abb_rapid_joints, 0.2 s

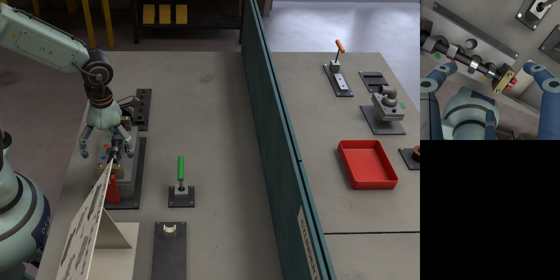R joints -17 -8 131 -4 51 110, 285 83 184, 0 -1 -100, -2 -100 1, 122, tips 0 -69 147, 60 35 147, -60 35 147. Torso joints 285. Base. Camera 497 -758 977, 6 73 -68, 100 -6 3
MoveAbsJ [-17.0,-8.1,130.9,-3.7,50.7,110.5], vmax, fine, tool0;
g_MoveTo 122.4;
Set_thumb [0.0,-68.6,147.1];
Set_index [60.2,34.6,147.1];
Set_middle [-60.2,34.9,147.1];
Set_torso [285.4];
Set_base [0.0,0.0,0.0];

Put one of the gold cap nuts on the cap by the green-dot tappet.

MoveAbsJ [-23.9,-5.7,127.2,-4.3,52.5,117.7], vmax, fine, tool0;
g_MoveTo 106.4;
Set_thumb [0.0,-63.6,146.6];
Set_index [50.9,29.4,146.6];
Set_middle [-50.8,29.6,146.7];
Set_base [0.0,0.2,0.0];
